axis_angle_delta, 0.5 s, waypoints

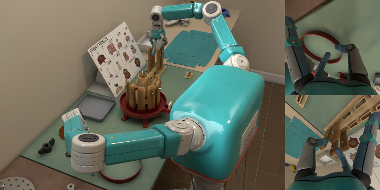R 555 -415 965, 3 -20 -98, 98 19 0, 31, tips 0 -22 123, 95 0 110, 0 22 123, -96 0 108. L 369 352 833, -29 -18 -94, 79 52 -34, 20, tips 0 17 123, 96 0 108, 0 -16 123, -93 0 111. Base. Camera -257 950 1760, 45 -67 -59, -83 -56 0

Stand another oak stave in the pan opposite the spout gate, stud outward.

right position: -0.2 0.1 -3.0; rotation: -0.29 -0.69 -0.66 0.7; gripper: 1.7; thumb: 0.0 0.7 0.1; index: 0.2 0.0 -0.2; middle: 0.0 -0.8 0.0; ring: 0.0 0.0 0.0
left position: 0.0 0.0 0.0; gripper: 2.0; thumb: 0.0 0.0 0.0; index: 0.0 0.0 0.0; middle: 0.0 0.0 0.0; ring: -0.4 0.0 -0.3
base: 0.0 0.0 0.0
